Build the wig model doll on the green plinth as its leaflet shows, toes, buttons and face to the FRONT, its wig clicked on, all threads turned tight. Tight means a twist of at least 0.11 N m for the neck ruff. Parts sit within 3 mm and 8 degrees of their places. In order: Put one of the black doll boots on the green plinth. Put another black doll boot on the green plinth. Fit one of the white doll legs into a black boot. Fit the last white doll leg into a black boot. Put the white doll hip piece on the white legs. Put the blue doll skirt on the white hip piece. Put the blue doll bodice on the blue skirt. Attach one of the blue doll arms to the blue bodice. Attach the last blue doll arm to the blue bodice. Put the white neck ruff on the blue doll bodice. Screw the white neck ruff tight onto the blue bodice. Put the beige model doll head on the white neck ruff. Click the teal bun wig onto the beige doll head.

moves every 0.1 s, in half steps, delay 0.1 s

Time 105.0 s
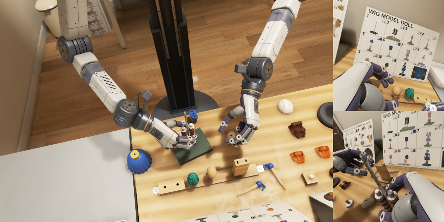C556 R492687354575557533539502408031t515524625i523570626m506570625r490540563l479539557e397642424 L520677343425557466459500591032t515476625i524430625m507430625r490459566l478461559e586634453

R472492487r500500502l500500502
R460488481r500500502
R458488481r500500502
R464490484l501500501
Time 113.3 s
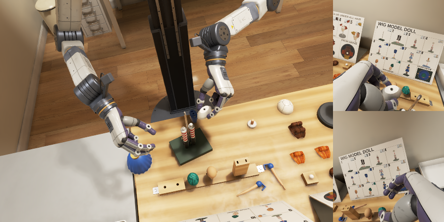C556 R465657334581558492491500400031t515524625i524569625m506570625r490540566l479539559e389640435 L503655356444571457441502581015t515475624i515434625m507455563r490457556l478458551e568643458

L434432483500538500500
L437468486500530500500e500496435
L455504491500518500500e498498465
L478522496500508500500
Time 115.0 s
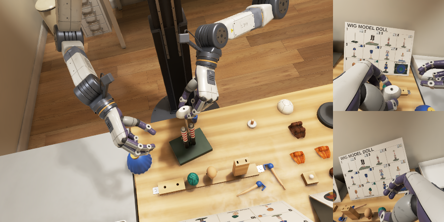C556 R465657334581558492491500400031t515524625i524569625m506570625r490540566l479539559e389640435 L491655353436571471460501592015t516475624i515434625m507455563r490457556l478458551e569643448

L500554500502500500500
L500550498
L500548500e500500510
L500540500
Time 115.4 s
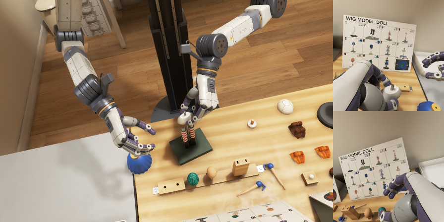C556 R465657334581558492491500400031t515524625i524569625m506570625r490540566l479539559e389640435 L491665353436571472460500592015t516475624i515435625m507455563r490457556l478458551e568643451

L500534500
L500520500
hold
L500500500
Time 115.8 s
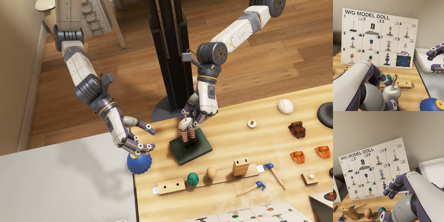C556 R465657334581558492491500400031t515524625i524569625m506570625r490540566l479539559e389640435 L491671354436571472460501592015t516475624i515435625m507455563r490457556l478458551e568643452

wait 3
L500500500498502500500
L500502500
L500508500
L500512500
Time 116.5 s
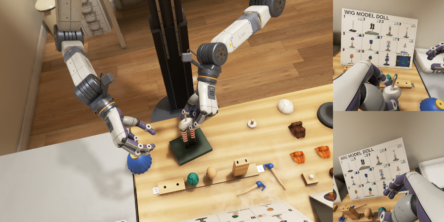C556 R465657334581558492491500400031t515524625i524569625m506570625r490540566l479539559e389640435 L491671354436571471461501592015t515475624i515435625m507455563r490457556l478458551e568643452

L500514500
L500512500
L500512500
L500512500
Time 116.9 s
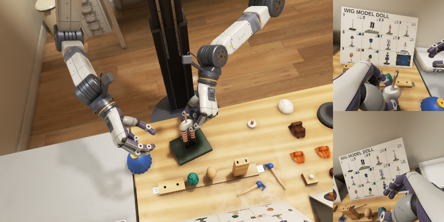C556 R465657334581558492491500400031t515524625i524569625m506570625r490540566l479539559e389640435 L491673354436571471461501592015t515475624i515435625m507455563r490457556l478458551e567643453

L500514500
L500512500
hold
L500504500
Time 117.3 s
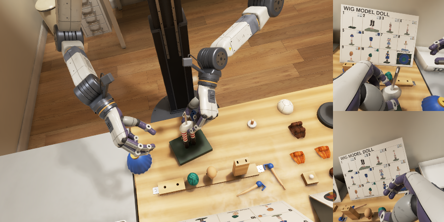C556 R465657334581558492491500400031t515524625i524569625m506570625r490540566l479539559e389640435 L491675354436571471461501592015t516475624i515435625m507455563r490457556l478458551e567644453

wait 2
Lt500493499i501507499
Lt500498500i500502500
Lt500501500i500499500
Lt500503500i500497500
Lt500505500i500494500m500500501
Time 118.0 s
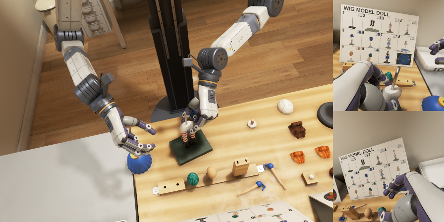C556 R465657334581558492491500400031t515524625i524569625m506570625r490540566l479539559e389640435 L491676354436571471461501592018t516477625i515433625m507455563r490457556l478458551e567644453

Lt499509500i500490500m500501505r500501502l500500503
Lt499505500m500500506r500502506l501502505
Li500496500m500500506r500501504l501503506
Lm500500506r500501506
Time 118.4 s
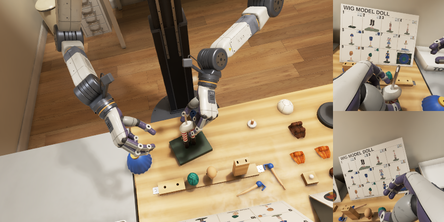C556 R465657334581558492491500400031t515524625i524569625m506570625r490540566l479539559e389640435 L491676354436571471461501592029t515484625i515423626m507456569r490459560l479460556e567644453

Lr500501505l500500502
L502498500m500501503r500502503l500500502
L511488506r500500502
L523476510r500500501
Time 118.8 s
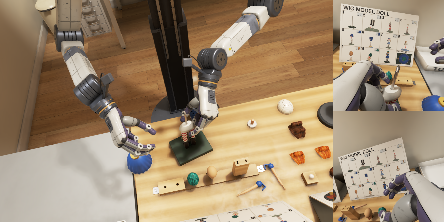C556 R465657334581558492491500400031t515524625i524569625m506570625r490540566l479539559e389640435 L492675354436571471461501592029t515484624i515423626m507457574r490460565l478461559e568643453

L528468513
L530466513
L524472512
L519480509e528488501
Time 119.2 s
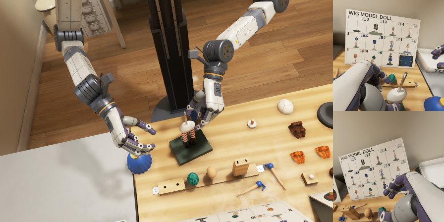C556 R465657334581558492491500400031t515524625i524569625m506570625r490540566l479539559e389640435 L497669356436571471460501592029t515484624i515423626m507457574r490460566l478461559e573641455

L510490504e519492497
L504496501e509496497
hold
hold
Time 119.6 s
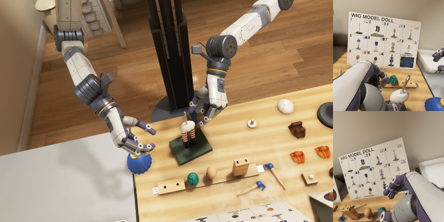C556 R465657334581558492491500400031t515524625i524569625m506570625r490540566l479539559e389640435 L498668357436571471461501592029t515484624i515423626m507457574r490460566l478461559e576640455

hold
Rt500499500i500503501m500499499
Rt500491501i499512502m499489492
Rt500478502i496525502m499478477
Rt500471500i495529499m499479463
Rt500474497i494522496m500489463
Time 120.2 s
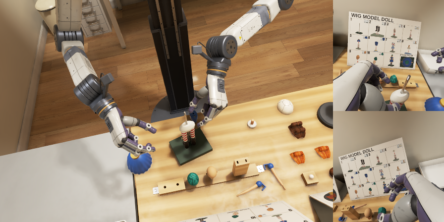C556 R465657334581558492491500400048t515508627i521590628m506552608r490540566l479539559e389640435 L498668357436571471461501592029t515484624i515423626m507457574r490460566l478461559e576640455

Rm500497477
Ri497505498m501497492
Rm501498495
hold
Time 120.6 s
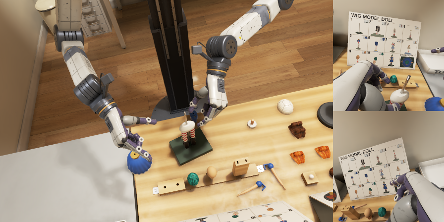C556 R465657334581558492491500400071t515488623i516606624m506544578r490540566l479539559e389640435 L498668357436571471461501592029t515484624i515423626m507457574r490460566l478461559e576640455

hold
hold
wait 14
R484514501500494500500t500511502i499495502 L518502489499500504500
R465528502500488500500t500518502i499489502 L538504478497500508500
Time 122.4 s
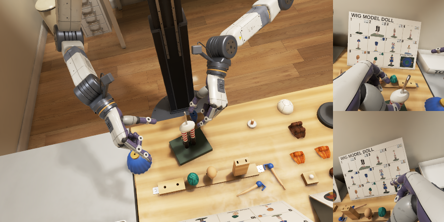C556 R465658334581558493492500400069t515490623i515604624m506544574r490540566l479539559e388640435 L499668357435571471461501592029t515484624i515423626m507457574r490460566l478461559e576640455

R441546505500480500500i499489501 L565508462494498513500
R426556504500474500500t500511500i500488500e412436468 L576510456493498517500
R414564504500472502500t500511500i500490500e434448471 L580508454495498519500
R411566502500470500500t500506500i500489500e472476483 L574508457495498517500
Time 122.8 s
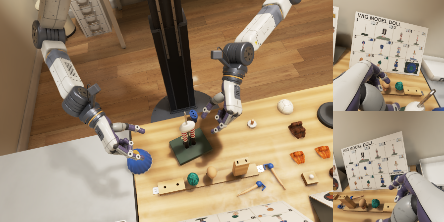C556 R451668336581558506507500400042t515509625i515588625m506544574r490540566l479539559e373629430 L512669349429563468460501591029t515484624i515423626m507457574r490460566l478461559e585635454

R414564504500470500500t500505500i500490500e502500488 L556506466496498514500
R418562505500470500500t500503500i500496500 L538504478497498508500
R436564510500472500500i500497500 L520500489
R456566511500476500500t500499500
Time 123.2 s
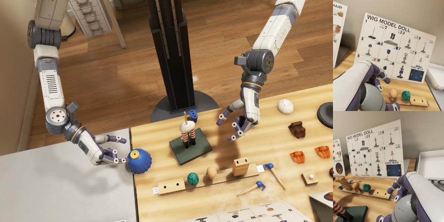C556 R436680337578558521526500403032t515514625i515580626m506544574r490540566l479539559e375630426 L520670344426558466459500591029t515484624i515423626m507457574r490460566l478461559e589631452

R484558510t501503499i501493499m500500498r500500499l500500499
R507542509500494502500t500499500i500499500m499500500r500500501l500499500
R513522506500498502500t500501500m500500501r500500501
Rm500500501l500500501
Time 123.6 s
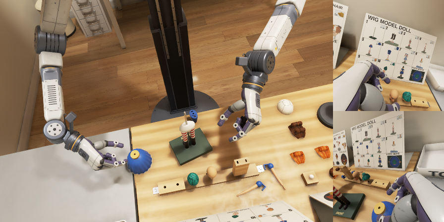C556 R435689339577558526532500405031t515514624i515577625m506543574r490540566l479539559e379633424 L521670344426558466459500591029t515484624i515423626m507457574r490460566l478461559e589631452

Ri500501500
R500500500
Rr500500499
R506508503 L500502500500500502500
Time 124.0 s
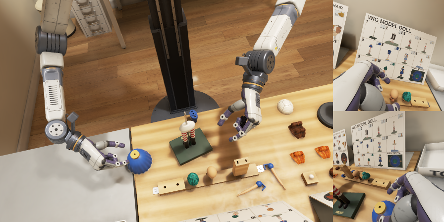C556 R435689339577559526532500405031t515515624i515578625m506544574r490540567l479539560e379633424 L520670344426558466459500591029t515484624i515423626m507457574r490460566l478461559e589631452

R515518505
R523528508
R525528506 L500500500
R521528507
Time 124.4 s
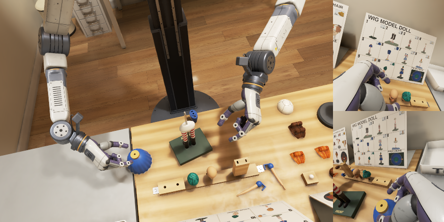C556 R438693340577559526532500405031t515515624i515578625m506544574r490540566l479539560e382635424 L520670344425557466459500591029t515484624i515423626m507457574r490460566l478461559e589631452

R519524507
R513516506
R508508503
hold
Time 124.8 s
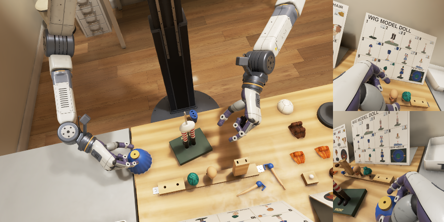C556 R441697341577559526532500405031t515515624i515578625m506544574r490540566l479539560e385636424 L520670344425557466459500591029t515484624i515423626m507457574r490460566l478461559e589631452

hold
Rt500505500i500495500
hold
Rt500505500i500495500
Rt500505500i500495500
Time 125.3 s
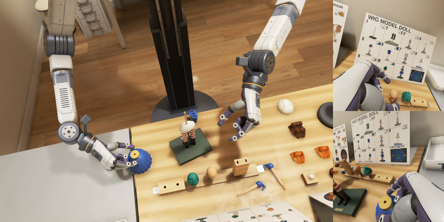C556 R441697341577559526532500405025t515519625i515574626m506543574r490540566l479539560e385636424 L520670344425557466459500591029t515484624i515423626m507457574r490460566l478461559e589631452

Rt500504500i500495500
Rt500504500i500494500
Rt500505500i500494500
Rt500505500i500494500
